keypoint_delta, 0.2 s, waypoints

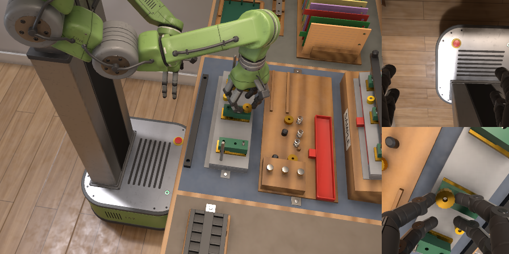R 138 799 623, 0 100 0, -94 0 -35, 23, tips 19 -19 147, 18 20 146, -18 19 147, -18 -19 147. L -74 1090 955, 0 100 0, -16 0 -99, 126, tips 18 74 147, 18 -74 147, -18 -74 147, -18 74 147. Base. Camera 1692, -1 83 56, 100 1 0

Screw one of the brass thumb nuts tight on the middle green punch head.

R500500499496500498504500502t500500499i500497500m500497500r500503500 L500500500500500500500500500 B500500500
